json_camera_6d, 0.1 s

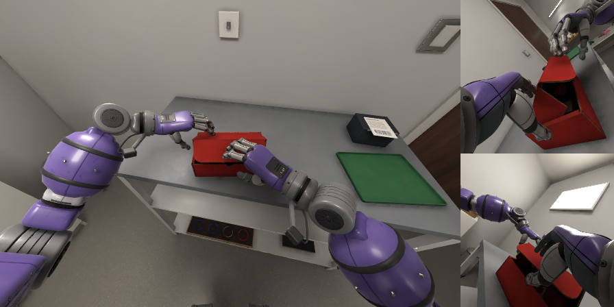R 12 30 399, -56 4 83, -53 -79 -33, 50, tips 15 14 124, 21 79 126, 3 79 126, -12 80 122. L -100 -46 495, 41 36 84, -85 49 20, 82, tips 15 2 125, 21 -95 126, 4 -95 125, -12 -96 122. Base. Head 0 48. Camera 442, 0 -67 -74
{"right": {"position": [0.012, 0.030, 0.399], "rotation": [-0.638, 0.617, -0.461, -0.525, -0.786, -0.325], "gripper": 0.050, "thumb": [0.015, 0.014, 0.124], "index": [0.021, 0.079, 0.126], "middle": [0.003, 0.079, 0.126], "ring": [-0.012, 0.080, 0.122]}, "left": {"position": [-0.100, -0.046, 0.495], "rotation": [0.334, 0.793, -0.509, -0.849, 0.488, 0.203], "gripper": 0.082, "thumb": [0.015, 0.002, 0.125], "index": [0.021, -0.095, 0.126], "middle": [0.004, -0.095, 0.125], "ring": [-0.012, -0.096, 0.122]}, "base": [0.000, 0.000, 0.000], "head": [-0.001, 0.839]}

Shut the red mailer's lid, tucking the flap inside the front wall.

{"right": {"position": [-0.001, 0.038, 0.413], "rotation": [-0.638, 0.617, -0.460, -0.526, -0.786, -0.326], "gripper": 0.050, "thumb": [0.015, 0.014, 0.124], "index": [0.021, 0.079, 0.126], "middle": [0.004, 0.079, 0.126], "ring": [-0.012, 0.080, 0.122]}, "left": {"position": [-0.101, -0.044, 0.497], "rotation": [0.332, 0.795, -0.507, -0.853, 0.483, 0.199], "gripper": 0.080, "thumb": [0.015, 0.002, 0.125], "index": [0.021, -0.090, 0.126], "middle": [0.004, -0.096, 0.125], "ring": [-0.012, -0.096, 0.122]}, "base": [0.000, 0.000, 0.000], "head": [-0.001, 0.839]}
